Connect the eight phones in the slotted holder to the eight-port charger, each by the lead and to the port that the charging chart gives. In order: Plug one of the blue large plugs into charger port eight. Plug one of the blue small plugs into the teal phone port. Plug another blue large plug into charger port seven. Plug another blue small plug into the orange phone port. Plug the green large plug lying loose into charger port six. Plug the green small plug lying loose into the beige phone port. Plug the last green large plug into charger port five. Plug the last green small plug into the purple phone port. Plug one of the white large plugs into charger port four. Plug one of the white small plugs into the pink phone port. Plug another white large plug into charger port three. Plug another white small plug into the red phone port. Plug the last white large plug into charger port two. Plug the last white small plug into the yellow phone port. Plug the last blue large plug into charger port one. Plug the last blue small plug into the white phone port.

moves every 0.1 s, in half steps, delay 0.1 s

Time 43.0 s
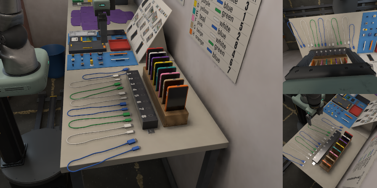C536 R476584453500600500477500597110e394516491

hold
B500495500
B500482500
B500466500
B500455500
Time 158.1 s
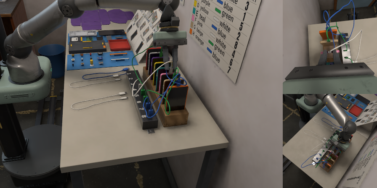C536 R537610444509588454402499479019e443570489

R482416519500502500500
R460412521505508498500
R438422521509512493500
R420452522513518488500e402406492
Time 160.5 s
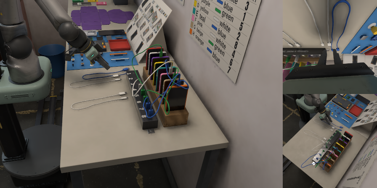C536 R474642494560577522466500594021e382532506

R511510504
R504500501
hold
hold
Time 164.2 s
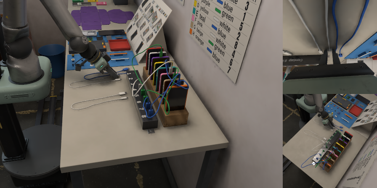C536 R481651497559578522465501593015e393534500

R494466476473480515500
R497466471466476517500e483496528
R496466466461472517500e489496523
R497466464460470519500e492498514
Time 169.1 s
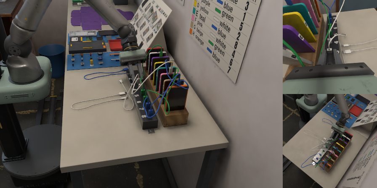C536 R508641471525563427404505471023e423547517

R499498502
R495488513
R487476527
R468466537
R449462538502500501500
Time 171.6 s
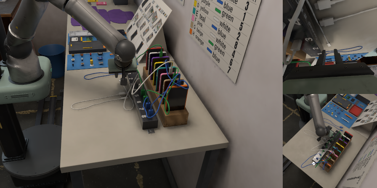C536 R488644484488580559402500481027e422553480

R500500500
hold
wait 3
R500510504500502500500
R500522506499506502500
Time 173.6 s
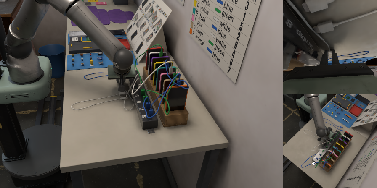C536 R488652486491580560401500486011e424555479

R494460500498498499500
R491432496492498499500
R487412495483498500500
R479402494468496500500
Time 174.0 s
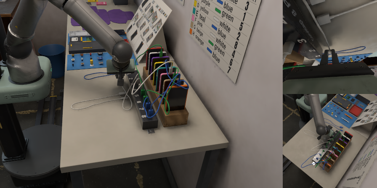C536 R487644486491581558401500485011e419551482

R475400492452494501500
R483404495447494498500
R493410497448492497500
R504416500448492497500
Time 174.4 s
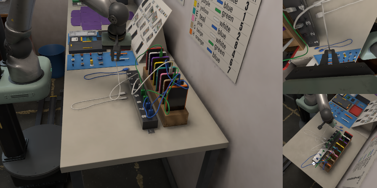C536 R482622485490595529402495482011e406539496

R517422505448492495500
R529432509449492493500
R537438510448490490500
R548446515448490490500
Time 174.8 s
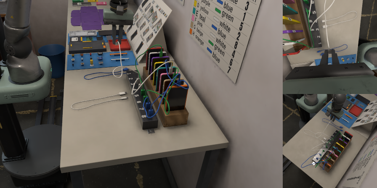C536 R485605485494599490403491479011e400536505

R558456516449492488500
R574472520450492485500
R587486524450492480500
R604504526452492479500
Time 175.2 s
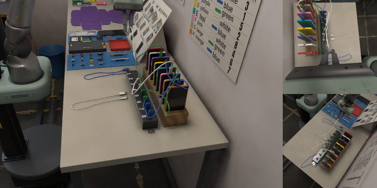C536 R501594490506586449403492476011e409539513

R608518525456492481500
R593540521462494481500
R568554514472496485500
R536552506484498492500
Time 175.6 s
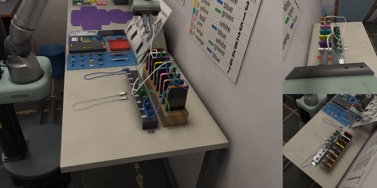C536 R520598494518566427404497473011e421546519

R514544501
R503524499
hold
hold
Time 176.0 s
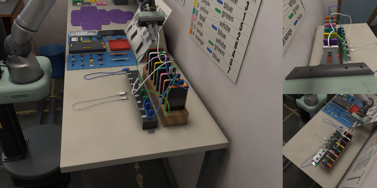C536 R525607495521560423404499472011e426550522

hold
hold
R497508501
R497514501502498501500
R499514502
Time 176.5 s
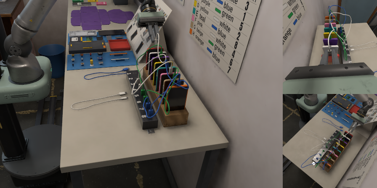C536 R525607495521560423404499473011e426550522

R500510500
R500512500
R500514500
R500516500
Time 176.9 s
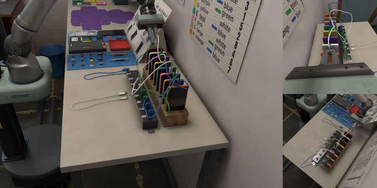C536 R525610495522561424404499472011e426550522

R500522500
R498520499
hold
hold
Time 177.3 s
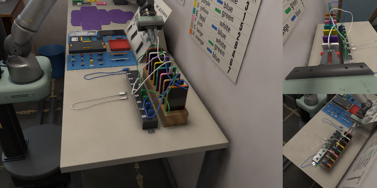C536 R525611495523560423404500471011e427550522

hold
R498506499
R498502499503502503514
R498502499501502503508
hold
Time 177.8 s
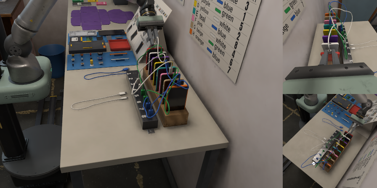C536 R524612495522561424404499472025e427550522

hold
R499496502
R497488514
R496478526503500499500
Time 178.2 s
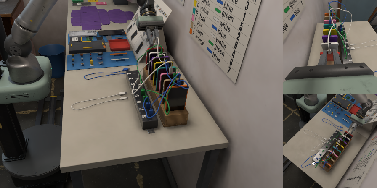C536 R524611496521561423404499472019e427550522

R513470533504500500500
R533468526508502501500
R545476483514504503500
R547484430516504504500
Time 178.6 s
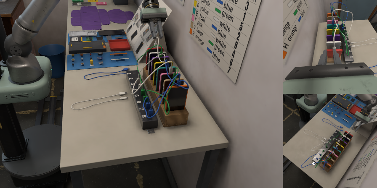C536 R529605501520565427404500473019e429552524

R540494398514504503500
R532498390512504503500
R526498390512502503500
R520500394512502503500
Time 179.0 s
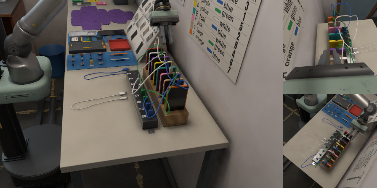C536 R537603479516573433403500476019e436558514

R500502418508502501500
R479504444e482484465
R468500466e471472476
R472504478500500500500e472474489
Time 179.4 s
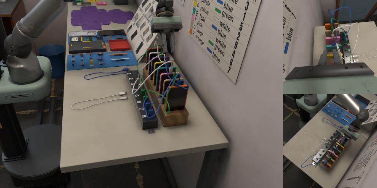C536 R535604463514576437403500477019e437559504

R484502492
hold
hold
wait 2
R502512490
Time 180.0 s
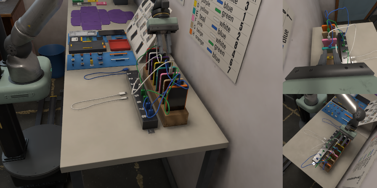C536 R532604461514576437403500477019e434556503

R504522480
R505526476502500501500
R504524478
R504522480
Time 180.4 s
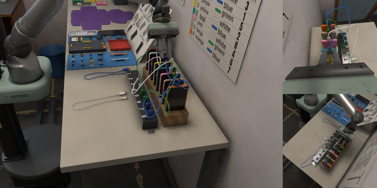C536 R533608458514577437403500477019e435557501

R503516486
R502508494
R501502498
hold
